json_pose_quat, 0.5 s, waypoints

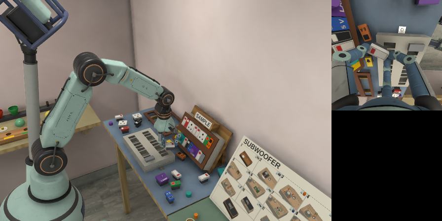R 458 43 896, 0 -1 -100, -93 36 0, 31, tips 0 -50 147, 8 6 146, -8 6 146. Base. Camera 60 -991 1735, 31 80 -51, 93 -38 -2
{"arm": {"position": [0.458, 0.043, 0.896], "rotation": [0.002, 0.567, -0.824, 0.003], "gripper": 0.031, "thumb": [0.000, -0.050, 0.147], "index": [0.008, 0.006, 0.146], "middle": [-0.008, 0.006, 0.146]}, "base": [0.000, 0.000, 0.000]}

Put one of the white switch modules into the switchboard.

{"arm": {"position": [0.420, 0.124, 0.883], "rotation": [0.004, 0.743, -0.669, -0.001], "gripper": 0.016, "thumb": [0.000, -0.034, 0.145], "index": [0.001, -0.002, 0.141], "middle": [-0.001, -0.002, 0.141]}}
